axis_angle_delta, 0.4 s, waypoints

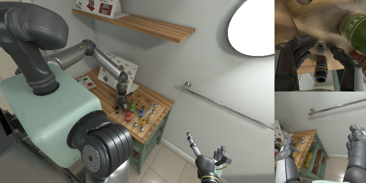R 409 -464 300, 91 35 -21, 30 -92 -25, 126, tips 0 -75 145, 23 74 147, 0 74 147, -23 74 147. L 465 125 33, 2 5 -100, -28 -96 -5, 44, tips 0 32 145, 23 -30 147, 0 -30 147, -23 -30 147. Base. Camera 4 -382 851, 58 45 -68, 64 -76 4

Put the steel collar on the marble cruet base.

right position: 0.0 0.0 0.0; index: 0.0 0.0 0.0; middle: 0.0 0.0 0.0; ring: 0.0 0.0 0.0
left position: 0.0 0.0 -0.7; rotation: -0.62 -0.77 0.17 0.1; gripper: 3.4; thumb: 0.0 -0.9 -0.2; index: 0.0 0.5 -0.1; middle: 0.0 0.5 -0.1; ring: 0.0 0.5 -0.1
base: 0.0 0.0 0.0
